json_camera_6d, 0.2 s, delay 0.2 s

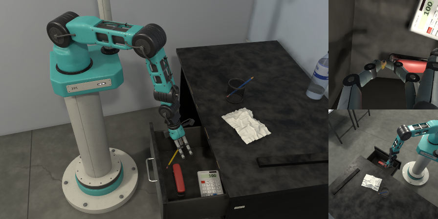R 72 165 1410, 22 76 61, 39 50 -77, 3, tips 0 -9 122, 19 77 116, 0 8 124, -19 77 116. Camera 1668, 0 -75 -67
{"arm": {"position": [0.072, 0.165, 1.410], "rotation": [0.891, -0.413, 0.189, 0.394, 0.498, -0.772], "gripper": 0.003, "thumb": [0.000, -0.009, 0.122], "index": [0.019, 0.077, 0.116], "middle": [0.000, 0.008, 0.124], "ring": [-0.019, 0.077, 0.116]}}

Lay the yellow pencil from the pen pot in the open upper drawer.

{"arm": {"position": [0.107, 0.204, 1.454], "rotation": [0.879, -0.444, 0.174, 0.403, 0.497, -0.768], "gripper": 0.000, "thumb": [0.000, -0.006, 0.120], "index": [0.019, 0.081, 0.112], "middle": [0.000, 0.002, 0.121], "ring": [-0.019, 0.081, 0.112]}}
